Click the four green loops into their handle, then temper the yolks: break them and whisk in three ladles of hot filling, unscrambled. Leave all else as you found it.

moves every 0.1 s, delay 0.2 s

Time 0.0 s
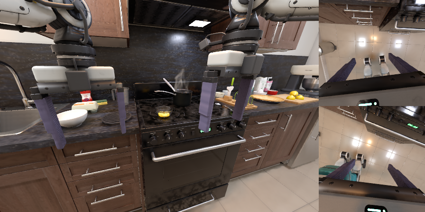C519 R544535315500600500589500545128e602487272 L459542308500600500589500545128e427488242 E474519

hold
R500498500 L500498500
R500494500e500494500 L500494500e500494500
R500487500e500486500 L500487500e500486500
R500482500e500481500 L500481500e500481500
R500477500e499479500 L500477500e501480500
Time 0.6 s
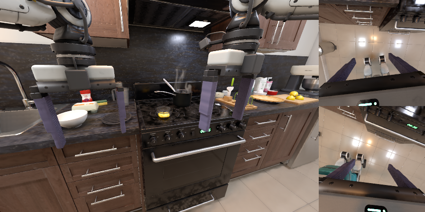C519 R544535315500600500589500545128e602487272 L459542308500600500589500545128e427488242 E474519

R500474500e498479500 L500475500e502480500
R500478500e499480500 L500479500e501481500
R500482500e500481500 L500481500e500481500
R500482500e500481500 L500481500e500481500
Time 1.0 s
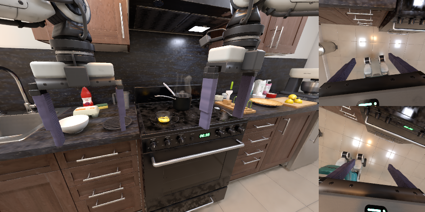C519 R544533315500600500589500545128e602486272 L459540308500600500589500545128e428488242 E474519

R500482500e501481500 L500482500e499481500
R500481500e501480500 L500482500e499480500
R500479500e500479500 L500479500e500479500
R500479500e500479500 L500479500e500479500
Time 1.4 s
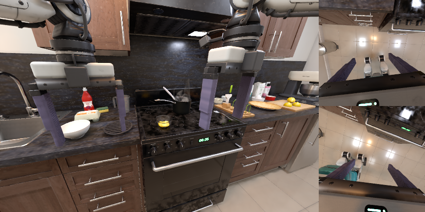C519 R544534315500600500589500545128e602488272 L459541308500600500589500545128e427489242 E474519

R500479500e500479500 L500479500e500479500
R500480500e500480500 L500480500e500479500
R500480500e500480500 L500480500e500480500
R500481500e500480500 L500481500e500480500
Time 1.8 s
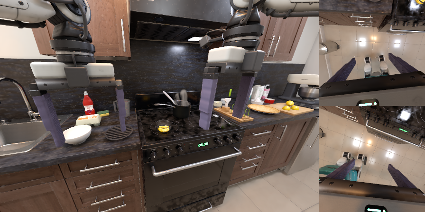C519 R544533315500600500589500545128e602486272 L459540308500600500589500545128e427488242 E474519

R500483500e501481500 L500482500e499480500
R500487500e502482501 L500487500e498481500
R500493500e502489500 L500493500e498489500
hold
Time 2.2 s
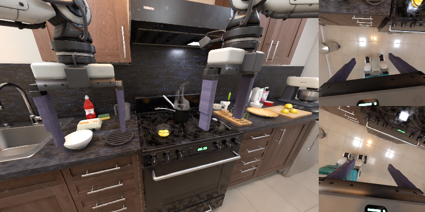C519 R544535315500600500589500545128e602487272 L459542308500600500589500545128e427488242 E474519

R500499500
hold
R500499500
hold
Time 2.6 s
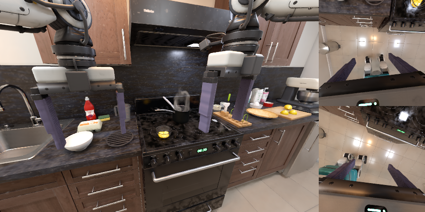C519 R544535315500600500589500545128e602487272 L459542308500600500589500545128e427488242 E474519

E508506
E531524
E558544
E575557
E570553
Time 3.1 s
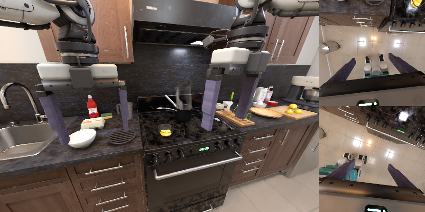C522 R550534312500600500592500538128e605486265 L465541311500600500592500539128e428487247 E478522

E546535
hold
hold
hold
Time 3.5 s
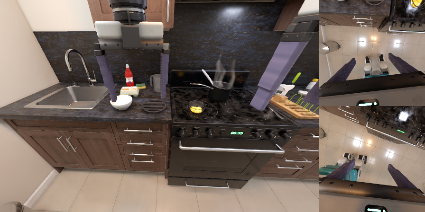C534 R571529297500600500599500512128e612481237 L489536319500600500599500512128e436482267 E493534

hold
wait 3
R499500500500501501500
R497501500500502503500
R495502501500504505500
